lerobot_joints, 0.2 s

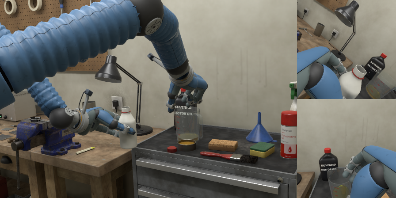R joints 115 25 37 66 -80 -11 75, 1007 -230 198, 29 48 -83, 94 -29 16, 67, tips 26 28 198, 42 122 200, 11 119 200, -19 64 106. L joints 116 -7 32 96 32 60 36, 847 -66 118, 67 -57 -47, -65 -76 -1, 63, tips 27 -29 198, 37 -117 200, 7 -118 200, -22 -113 194. Torso joints 295. Camera -217 -908 490, 81 55 -19, 55 -83 -6
{"right_j1.pos": 115.1, "right_j2.pos": 24.7, "right_j3.pos": 36.9, "right_j4.pos": 66.5, "right_j5.pos": -80.0, "right_j6.pos": -11.4, "right_j7.pos": 75.0, "right_grip.pos": 43, "right_thumb_x.pos": 26.2, "right_thumb_y.pos": 28.0, "right_thumb_z.pos": 198.4, "right_index_x.pos": 41.8, "right_index_y.pos": 122.1, "right_index_z.pos": 200.0, "right_middle_x.pos": 10.7, "right_middle_y.pos": 118.8, "right_middle_z.pos": 199.7, "right_ring_x.pos": -18.6, "right_ring_y.pos": 64.1, "right_ring_z.pos": 106.3, "left_j1.pos": 115.7, "left_j2.pos": -7.4, "left_j3.pos": 32.2, "left_j4.pos": 96.1, "left_j5.pos": 32.3, "left_j6.pos": 60.4, "left_j7.pos": 36.1, "left_grip.pos": 41, "left_thumb_x.pos": 26.6, "left_thumb_y.pos": -29.0, "left_thumb_z.pos": 197.8, "left_index_x.pos": 36.7, "left_index_y.pos": -116.9, "left_index_z.pos": 199.6, "left_middle_x.pos": 7.0, "left_middle_y.pos": -118.3, "left_middle_z.pos": 199.5, "left_ring_x.pos": -21.7, "left_ring_y.pos": -113.4, "left_ring_z.pos": 193.9, "t1.pos": 294.6}

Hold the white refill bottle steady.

{"right_j1.pos": 110.2, "right_j2.pos": 30.3, "right_j3.pos": 49.3, "right_j4.pos": 66.8, "right_j5.pos": -74.4, "right_j6.pos": -17.3, "right_j7.pos": 50.7, "right_grip.pos": 37, "right_thumb_x.pos": 26.2, "right_thumb_y.pos": 33.6, "right_thumb_z.pos": 198.3, "right_index_x.pos": 41.8, "right_index_y.pos": 116.7, "right_index_z.pos": 200.0, "right_middle_x.pos": 10.7, "right_middle_y.pos": 115.5, "right_middle_z.pos": 199.7, "right_ring_x.pos": -18.7, "right_ring_y.pos": 64.1, "right_ring_z.pos": 106.2, "left_j1.pos": 116.8, "left_j2.pos": -8.7, "left_j3.pos": 33.9, "left_j4.pos": 103.5, "left_j5.pos": 34.9, "left_j6.pos": 68.2, "left_j7.pos": 39.3, "left_grip.pos": 31, "left_thumb_x.pos": 26.9, "left_thumb_y.pos": -64.0, "left_thumb_z.pos": 189.9, "left_index_x.pos": 36.6, "left_index_y.pos": -98.4, "left_index_z.pos": 196.3, "left_middle_x.pos": 7.3, "left_middle_y.pos": -108.0, "left_middle_z.pos": 197.1, "left_ring_x.pos": -21.2, "left_ring_y.pos": -108.2, "left_ring_z.pos": 192.8, "t1.pos": 294.6}
